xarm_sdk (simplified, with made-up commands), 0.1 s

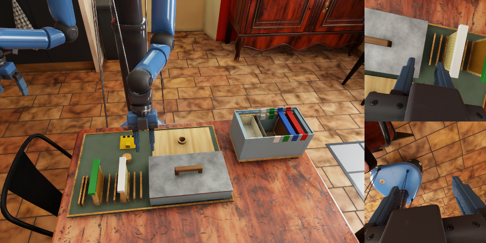R 364 -376 202, 0 0 -100, 0 -100 0, 94. L 579 200 181, 42 9 -91, 20 -98 0, 38. Base. Camera 1110 353 843, -71 -4 -70, -8 100 2
right.set_servo_cartesian([364.4, -375.7, 201.8, 180.0, 0.0, 0.0])
right.set_gripper_position(850)
left.set_servo_cartesian([578.8, 200.3, 180.9, -179.9, -25.1, 11.5])
left.set_gripper_position(344)
base.move(0.0, 0.0, 0.0)

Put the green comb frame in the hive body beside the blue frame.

right.set_servo_cartesian([364.4, -375.8, 201.7, 180.0, 0.0, 0.0])
left.set_servo_cartesian([599.1, 149.4, 175.1, -180.2, -25.2, 11.5])
base.move(0.0, 0.1, 0.0)
